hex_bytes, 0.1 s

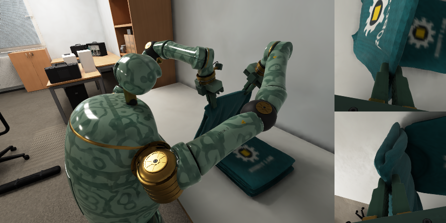R 337 310 709, -24 86 44, 41 50 -76, 7. L 167 323 626, 26 96 14, 48 0 -88, 7. Base. Camera 623, -4 48 88, 100 9 0

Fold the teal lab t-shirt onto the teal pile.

82784C7FD800800800F3D81283C82A8097EC805F39800800800
